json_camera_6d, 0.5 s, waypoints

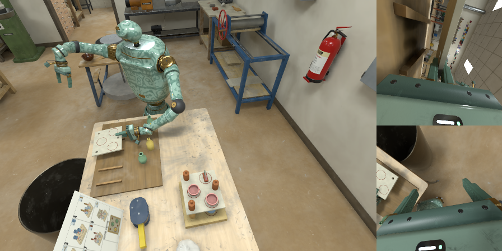R -857 -291 1365, -15 87 47, -85 -35 39, 110. L -484 67 1352, -98 19 -4, -10 -67 -73, 9. Base. Camera 1828, -3 -70 -72
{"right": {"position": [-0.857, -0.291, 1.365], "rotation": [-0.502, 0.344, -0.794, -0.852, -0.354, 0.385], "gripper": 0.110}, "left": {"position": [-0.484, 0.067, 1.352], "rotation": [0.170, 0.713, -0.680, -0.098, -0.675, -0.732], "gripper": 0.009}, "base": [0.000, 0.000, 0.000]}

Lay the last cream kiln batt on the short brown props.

{"right": {"position": [-0.857, -0.292, 1.365], "rotation": [-0.502, 0.343, -0.794, -0.852, -0.354, 0.385], "gripper": 0.110}, "left": {"position": [-0.485, -0.075, 1.213], "rotation": [0.168, 0.707, -0.686, -0.006, -0.696, -0.718], "gripper": 0.000}, "base": [0.000, 0.000, 0.000]}
